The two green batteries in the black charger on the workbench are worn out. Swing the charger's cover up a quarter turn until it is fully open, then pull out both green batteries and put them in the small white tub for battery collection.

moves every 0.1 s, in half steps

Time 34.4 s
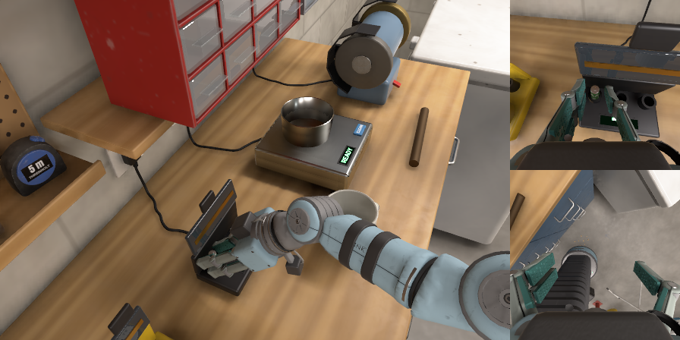C544 R677601454500600500595500530120e695562400 L477646350433570524533500594032e558589296

hold
hold
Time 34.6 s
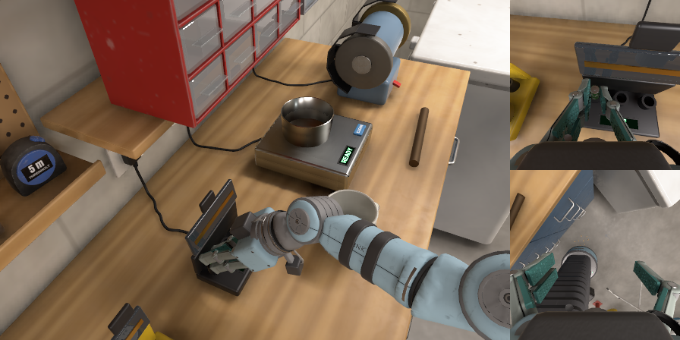C544 R677601454500600500595500530120e695562400 L477646350433570524533500594013e558589296

hold
hold
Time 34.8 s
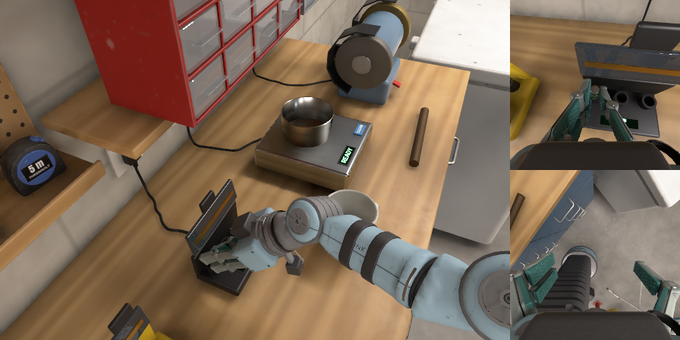C544 R677601454500600500595500530120e695562400 L477646349433570524533500594012e558589296

L502490500
L502478500
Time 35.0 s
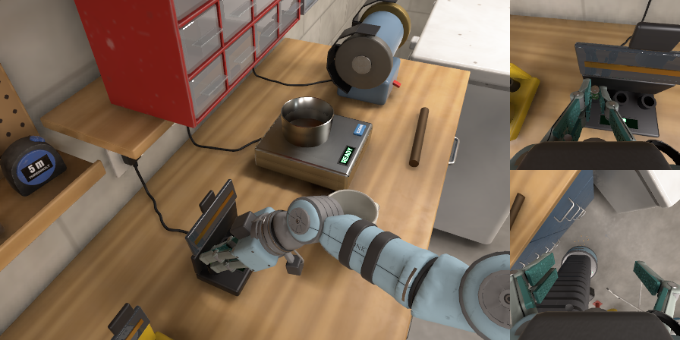C544 R677601454500600500595500530120e695562400 L477645349433570524533500594012e558589295

L504462498
L511448493
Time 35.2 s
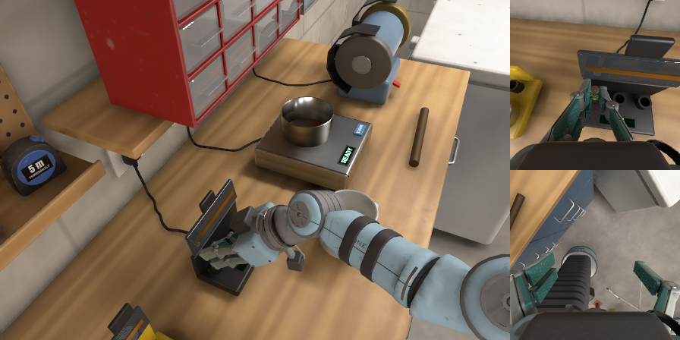C544 R677601454500600500595500530120e695562400 L477642349433570524533500594012e556587293

L525436494500500498500
L542426500497500494500
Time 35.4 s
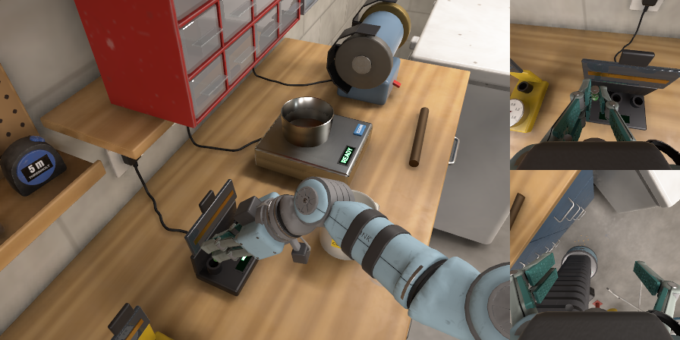C544 R677601454500600500595500530120e695562400 L480635349433570524533500594012e554582287

L561434510495502486500
L579458525494504478500
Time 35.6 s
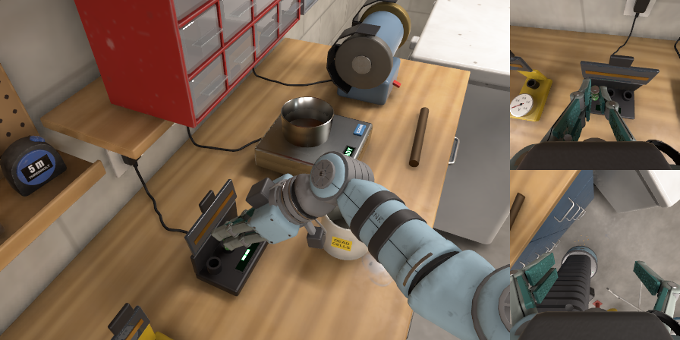C544 R677601454500600500595500530120e695562400 L487627349435573523533500594012e551575283

L588474536492504475500
L592482541491504473500
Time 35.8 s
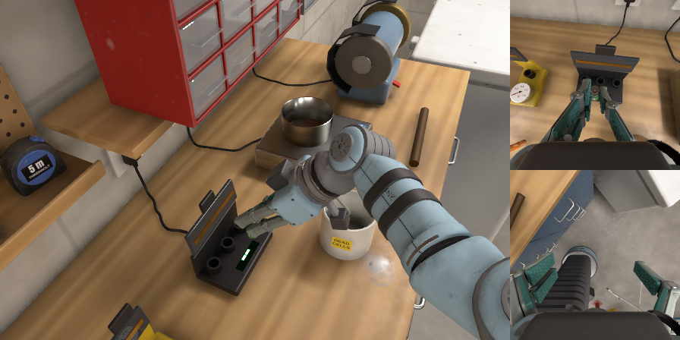C544 R677601454500600500595500530120e695562400 L497624353442579522534500594012e550574284

L592488541491504473500
L594488539491504473500
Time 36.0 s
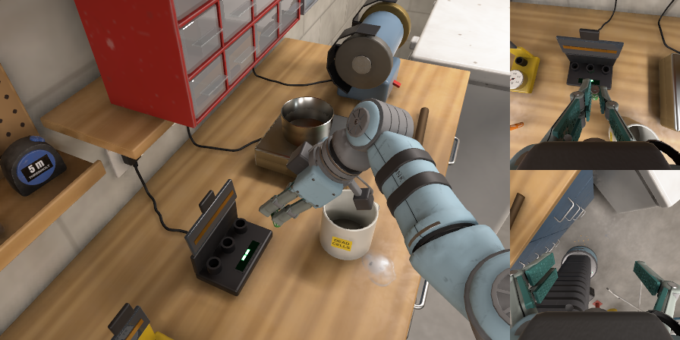C544 R677601454500600500595500530120e695562400 L507622357450585520536499593012e551577288

L592488539492502475500
L594488541492502475500
